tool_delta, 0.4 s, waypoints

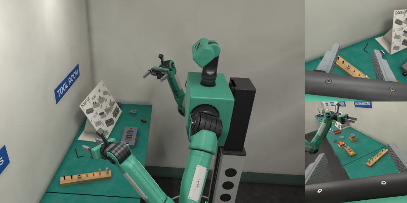R 21 634 1524, -47 7 -88, -88 3 47, 110. L -252 725 961, -67 31 67, 70 -4 71, 59. Base. Camera 1071, 1 46 89, 100 -3 0

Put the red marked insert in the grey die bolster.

R500500500500500500500 L457569623507465488500 B500500500
